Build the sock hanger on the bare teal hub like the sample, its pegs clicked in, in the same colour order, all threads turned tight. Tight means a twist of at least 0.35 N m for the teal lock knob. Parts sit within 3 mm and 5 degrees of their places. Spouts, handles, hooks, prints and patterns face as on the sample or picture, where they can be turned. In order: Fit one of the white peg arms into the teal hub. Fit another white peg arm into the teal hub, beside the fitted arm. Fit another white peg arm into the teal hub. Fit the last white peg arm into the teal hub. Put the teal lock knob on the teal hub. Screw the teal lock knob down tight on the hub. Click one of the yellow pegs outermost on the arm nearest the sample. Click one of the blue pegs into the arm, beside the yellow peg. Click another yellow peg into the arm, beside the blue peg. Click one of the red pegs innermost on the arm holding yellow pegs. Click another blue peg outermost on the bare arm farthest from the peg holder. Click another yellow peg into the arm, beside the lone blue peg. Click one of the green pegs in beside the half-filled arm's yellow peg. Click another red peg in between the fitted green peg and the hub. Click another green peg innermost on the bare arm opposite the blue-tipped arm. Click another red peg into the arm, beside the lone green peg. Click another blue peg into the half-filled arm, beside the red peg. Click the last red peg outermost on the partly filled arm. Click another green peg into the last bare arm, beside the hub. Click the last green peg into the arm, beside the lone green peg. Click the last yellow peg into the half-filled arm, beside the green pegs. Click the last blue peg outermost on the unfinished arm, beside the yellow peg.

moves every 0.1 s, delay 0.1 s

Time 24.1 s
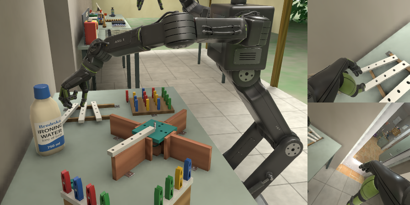C523 R493527629500600500400500493096t515488623i521606624m504606625r487607622l472604602e553532670 L422604480500600500600500505027t515474624i523432626m507432625r490459566l479461559e511536447

L480513521500510500500
L486514516
L493509508
L499502501501500501500
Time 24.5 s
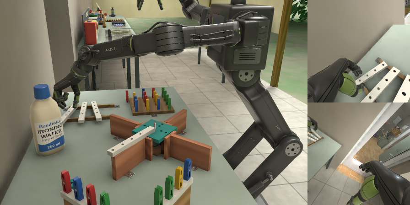C523 R493527629500600500400500493096t515488623i521606624m504606625r487607622l472604602e554532670 L413609489501600500600499491027t515474624i523432626m507432625r490459566l479461559e506543458

hold
hold
hold
hold
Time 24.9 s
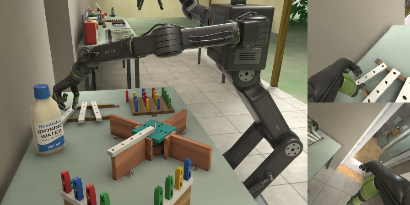C523 R493527629500600500400500493096t515488623i521606624m504606625r487607622l472604602e553532670 L413609489500600501600500491027t515474624i523432626m507432625r490459566l479461559e506543457

L500507499
L499514498
L500515498e497508508
L501512499500501500500t500495500i500506500m500505500
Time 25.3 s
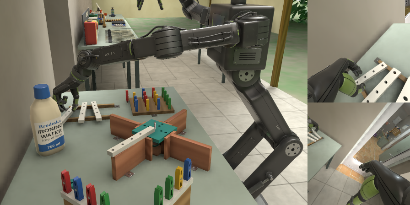C523 R493527629500600500400500493096t515488623i521606624m504606625r487607622l472604602e553532670 L413614489500600501600500491027t515474624i523432626m507432625r490459566l479461559e506545459

L501505500
Lt500495500i500506500m500505500
Lt499496500i500506500m500505500
Lt500501500i500501500m500506500
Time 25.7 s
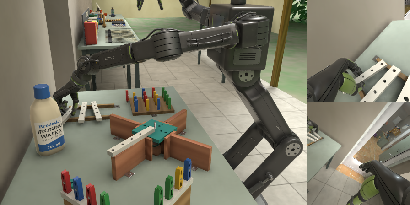C523 R493527629500600500400500493096t515488623i521606624m504606625r487607622l472604602e553532670 L413616489500600500599500490018t515470625i524437626m507437626r490459566l479461559e506546460

Lt500497499i500503499m500502499
Lt501490497i499504498m499502498r500500499l500500499
Lt501484495i499507497m499504497r500500497l500500497
L501497499t501484495m499506497l501500497
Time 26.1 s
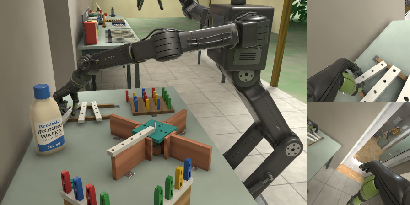C523 R493527629500600500400500493096t515488623i521606624m504606625r487607622l472604602e553532670 L413616489500600500599500490016t515470624i524439625m506438625r490459565l479461559e506546460

L501486499r500500497
L504475497500499500500t502486496i499508498r500500497l501499498
L518475488500494500500l500500498
L534480479500488500500r500500497l500500498
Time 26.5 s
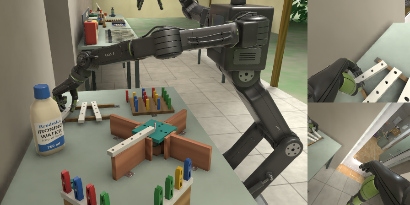C523 R493527629500600500400500493096t515488623i521606624m504606625r487607622l472604602e553532670 L414610488500600500600500492015t515469624i524439625m506439625r490460561l479460555e507540454

L542482473500485500500m500506498l500500498
L548482469501480500500r500499497l500499498e526471461
L554482465501474500500
L558482463500471499500
